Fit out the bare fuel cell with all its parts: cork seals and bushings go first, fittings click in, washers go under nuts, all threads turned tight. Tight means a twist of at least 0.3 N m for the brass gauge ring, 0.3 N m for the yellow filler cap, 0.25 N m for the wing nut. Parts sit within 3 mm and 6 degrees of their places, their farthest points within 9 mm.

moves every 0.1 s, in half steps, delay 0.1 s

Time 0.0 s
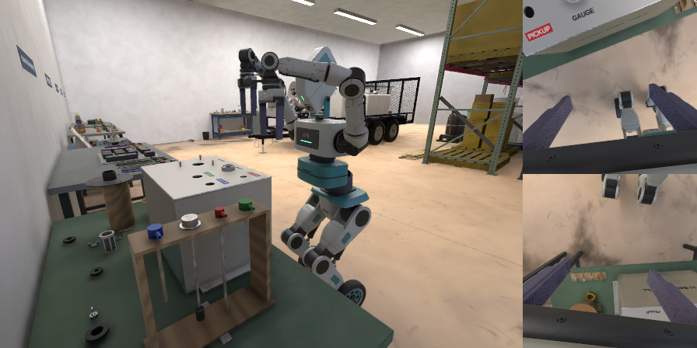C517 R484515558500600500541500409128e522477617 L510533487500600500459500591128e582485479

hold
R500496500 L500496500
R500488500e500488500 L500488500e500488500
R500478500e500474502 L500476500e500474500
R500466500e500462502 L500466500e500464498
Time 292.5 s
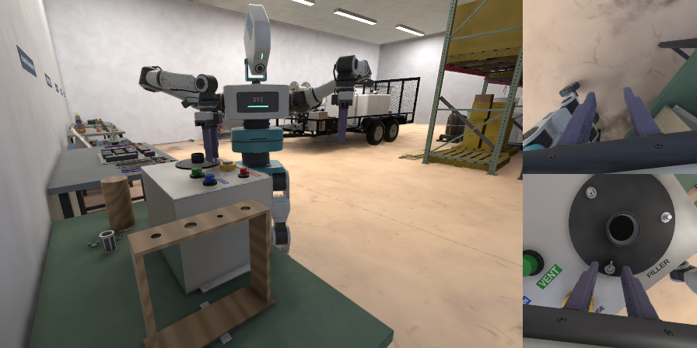C517 R453551475500600500527500596042e389475514 L578536485500600500478500402047e615468550

hold
R500500500500496500500
R500500500500476500500
R500500500500452500500
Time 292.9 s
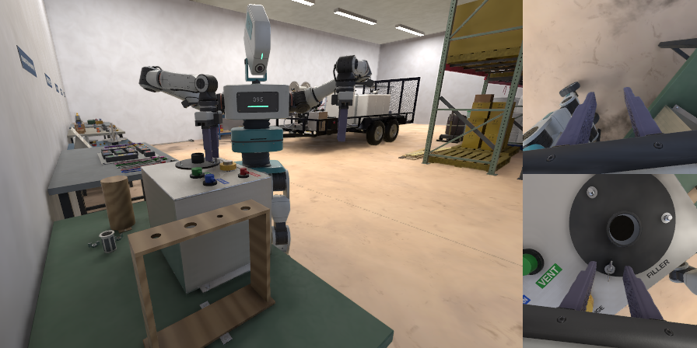C517 R453551475500600500520500598045e389476514 L578536485500600500478500402047e615468550

R500500500500426500500
R500500500500406500500
R500500500500398500500
R500500500500396500500e500506498
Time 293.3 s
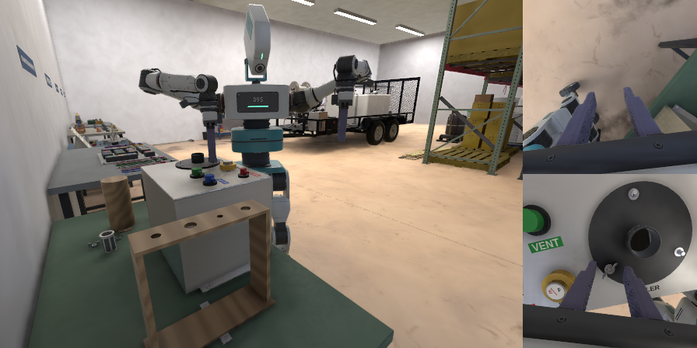C517 R453551475500600500456500590045e389478513 L578536485500600500478500402047e615468550

R500500500500396500500
R500500500500398500500
R500500500500398500500
R500500500500396500500
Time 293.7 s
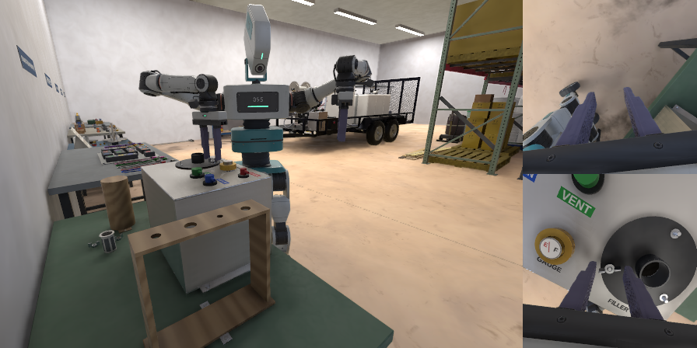C517 R453551475500600500406500534045e389480513 L578536485500600500478500402047e615468550

R500500500500396500500e502504498
R500500500500398500500
R500500500500398500500
R500500500500396500500
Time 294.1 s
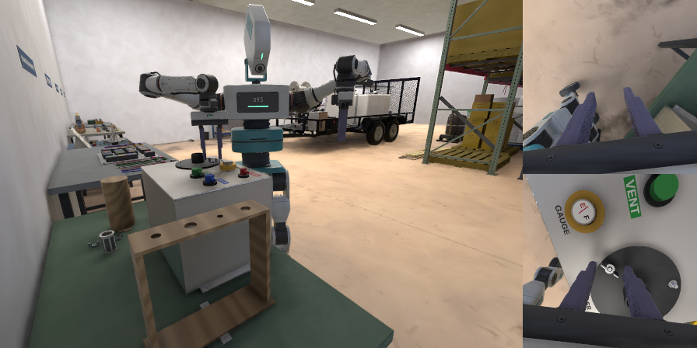C517 R453551475500600500409500458045e388482512 L578536485500600500478500402047e615468550

R500500500500396500500
R500500500500398500500e498504500
R500502500500398500500
R500500500500396500500
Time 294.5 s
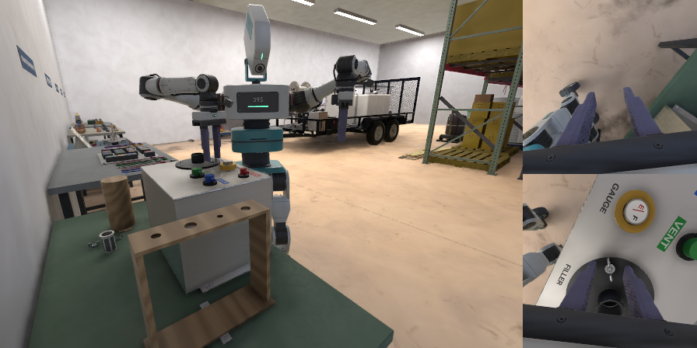C517 R453551475499600500464500407045e388484512 L578536485500600500478500402047e615468550

R500500500500396500500
R500500498500398500500e498504500
R500500500500398500500
R500500500500396500500
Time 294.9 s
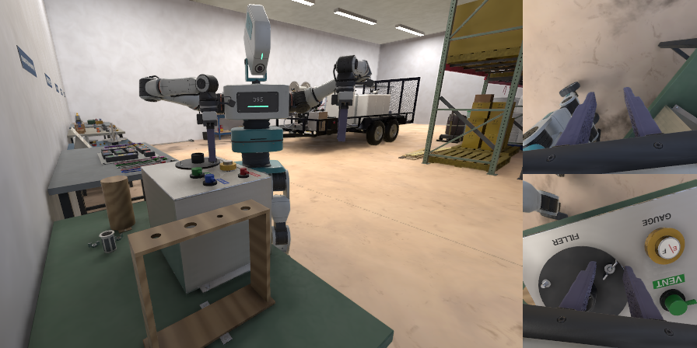C517 R453551475500600499540500408045e388486512 L578536485500600500478500402047e615468550

R500500500500396500500
R500500500500398500500e498506500
R500500500500398500500
R500500500500396502500
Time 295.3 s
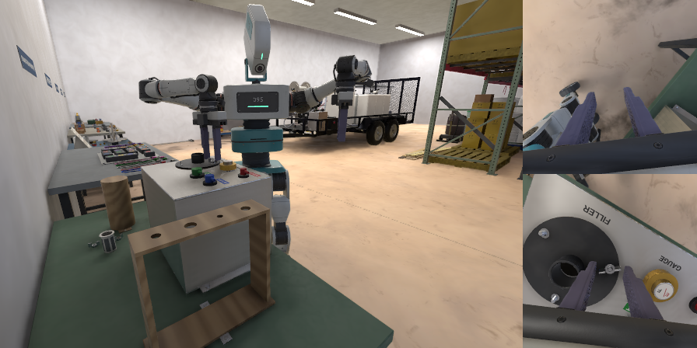C517 R453551475500600499593499462045e387487512 L578536485500600500478500402047e615468550

R500500500500396502500e502502498
R500500500500398500500
R500500500500398500500
R500502500500400500500
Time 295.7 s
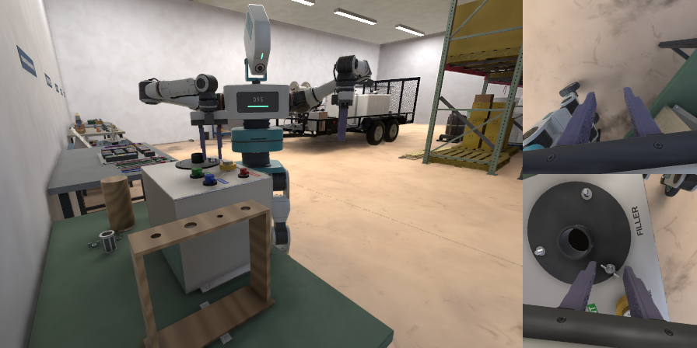C517 R453551475500600500593500538045e387489511 L578536485500600500478500402047e615468550

R500500500500416500500
R500500500500438500500
R500500500500466500500
R500500500500488500500
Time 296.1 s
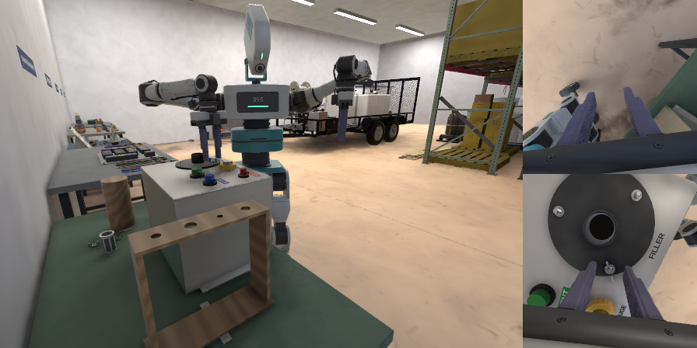C517 R453551475501600500565500576045e387490511 L578536485500600500478500402047e615468550

hold
R500500500500500500460
R500500500500500500460
R500500500500500500460
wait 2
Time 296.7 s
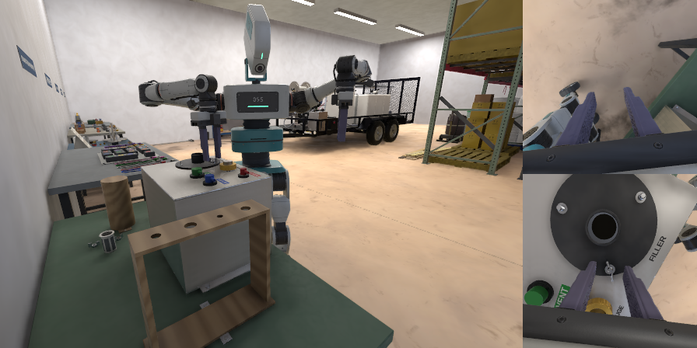C517 R453551475501600500564500577035e387490511 L578536485500600500478500402047e615468550

R500500500500500500476
hold
hold
hold
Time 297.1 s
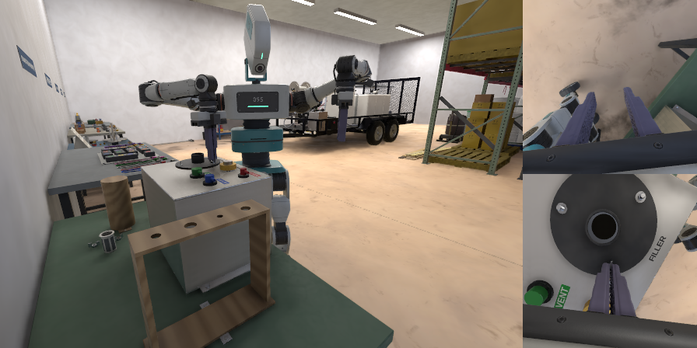C517 R453551475501600500564500577003e387490511 L578536485500600500478500402047e615468550

hold
R500500500500504500500e504490500
R500500500500526500500
R500500500500552500500
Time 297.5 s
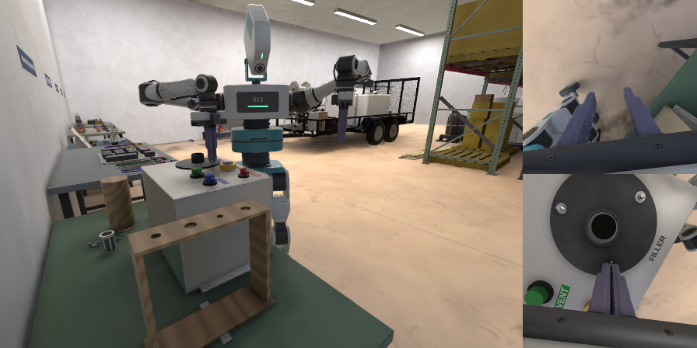C517 R453551475501600500567500575002e387489511 L578536485500600500478500402047e615468550

R500500500500578500500
R500500500500596500500
R500500498500606500500
R500500498500608500500e504488500
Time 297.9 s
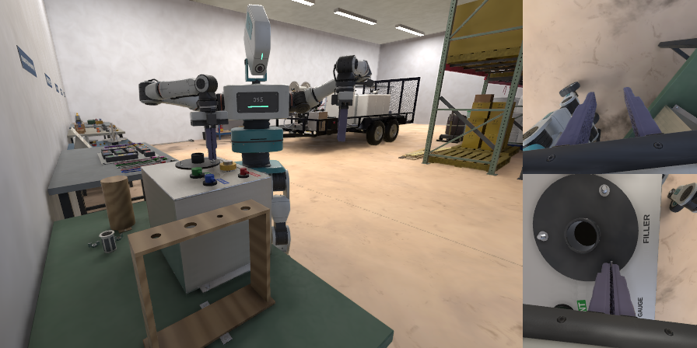C517 R453551475500600500597500522002e387489511 L578536485500600500478500402047e615468550

R500500498500608500500
R500500498500608500500
R500500498500608500500
R500500500500608500500e500490502
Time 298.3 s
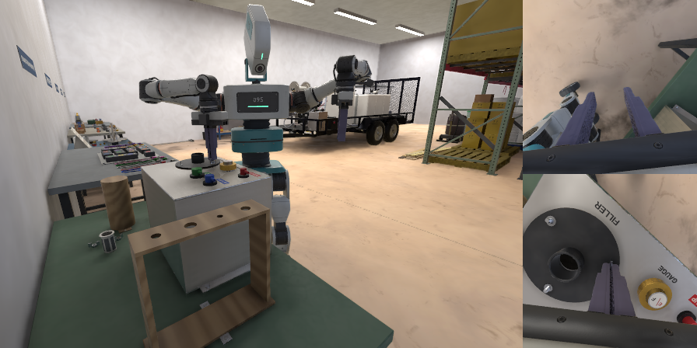C517 R453551475500600499583500445002e388487511 L578536485500600500478500402047e615468550

R498500500500610500500
R498500500500610500500
R498500500500608500500
R498500500500608500500e500490502
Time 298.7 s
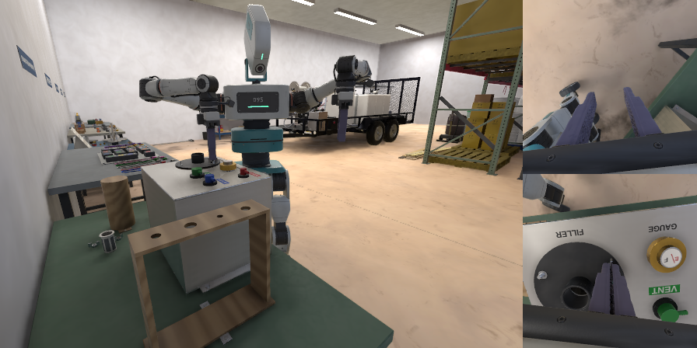C517 R453551475500600500517500401002e388485512 L578536485500600500478500402047e615468550

R498500500500608500500
R498500500500608500500
R498500500500608500500e498488504
R498500500500608500500
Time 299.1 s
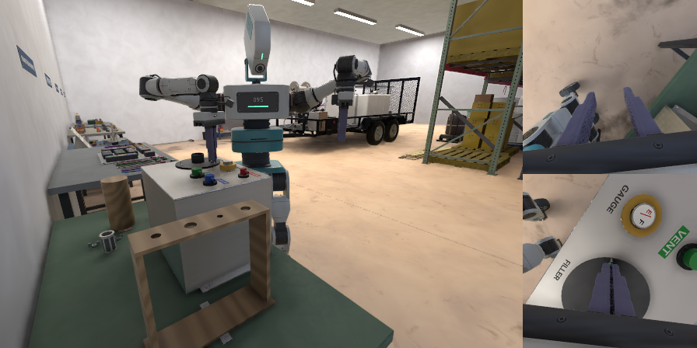C517 R453551475499600500440500420002e388483512 L578536485500600500478500402047e615468550

R498500500500608500500
R498500500500608500500
R500500500500608500500e500486504
R500500500500608500500
